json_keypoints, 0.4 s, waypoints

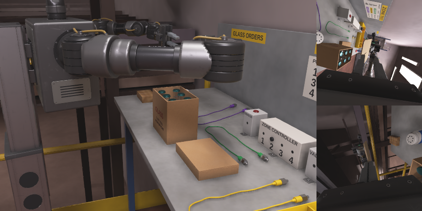R 559 -69 329, 0 99 -12, 0 -12 -99, 2. L 571 89 346, 5 -99 -15, -1 -15 99, 26. Base. Camera -98 -1064 504, 42 84 -33, 89 -45 0
{"right": {"points": [559.0, -187.9, 343.1, 558.6, -67.4, 339.7, 558.7, -70.0, 318.1]}, "left": {"points": [564.8, 207.6, 363.0, 570.8, 85.7, 368.4, 571.3, 92.4, 322.8]}, "base": [0.0, 0.0, 0.000]}

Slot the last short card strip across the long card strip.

{"right": {"points": [514.1, -190.3, 400.6, 511.4, -90.5, 333.5, 512.3, -102.9, 317.8]}, "left": {"points": [532.0, 217.3, 466.7, 562.0, 115.4, 406.2, 561.0, 146.0, 371.8]}}
